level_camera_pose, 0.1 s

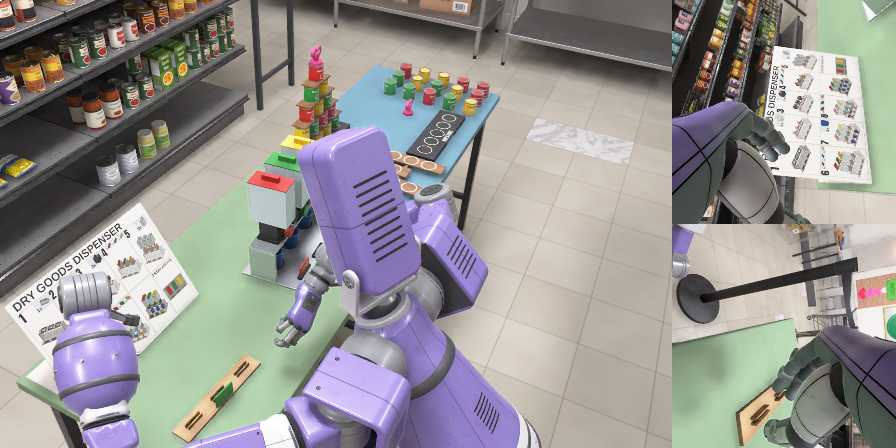R -100 1152 993, -65 76 2, -3 -1 -100, 28, tips 15 25 124, 24 68 126, 7 68 125, -10 40 66. L -450 882 767, -41 91 -6, 14 0 -99, 68, tips 15 -5 125, 24 -88 125, 7 -88 125, -10 -40 66. Base. Camera 1248, 2 63 78, 100 -3 0
R475788498435576502497499400028t500500500i500500500m500500500r500500500 L388720442459591494514500401068t500500500i500500500m500500500r500500500 B500500500

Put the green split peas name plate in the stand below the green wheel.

R466782490432572486519499402028t500499500 L388720442459591494514500401069r500500499
